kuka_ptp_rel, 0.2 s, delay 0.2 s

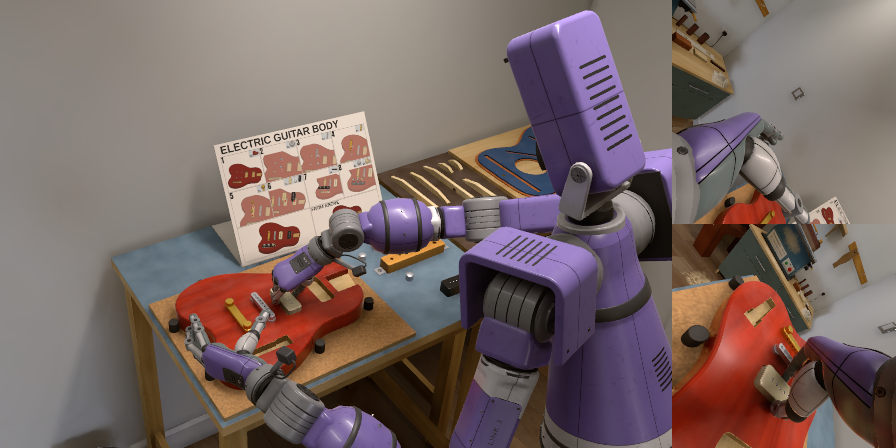R joints 77 -1 -69 53 51 -44 -33, 602 133 71, 39 -10 -92, 24 97 0, 18, tips 15 23 124, 15 68 125, 6 45 63, -10 43 56. L joints 6 26 48 115 83 -51 54, 430 432 309, 72 -70 0, -69 -71 12, 96, tips 15 12 123, 21 -106 124, 4 -106 125, -13 -107 122. Torso joints 490. Base. Camera -307 1029 1181, 53 -62 -58, -73 -68 5

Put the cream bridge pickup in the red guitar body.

R: GRIP(19.9)
R: SET_thumb({thumb_x -1.8, thumb_y -15.9, thumb_z 3.2})
R: SET_index({index_x -1.8, index_y 15.4, index_z 3.0})
